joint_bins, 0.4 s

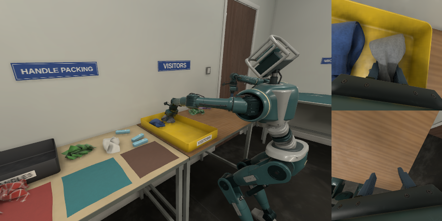R joints 99 59 -81 109 -80 103 21, 420 -269 952, 1 0 -100, 51 -86 0, 61. L joints 91 31 -108 56 -91 51 28, 695 273 801, 45 -2 -89, -1 -100 2, 32. Torso joints 282. Base. Camera -289 1059 1287, 76 -58 -30, -61 -79 -2

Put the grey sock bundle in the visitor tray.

128 128 128 128 128 128 128 140 128 128 128 128 128 128 128 140 128 128 128 128
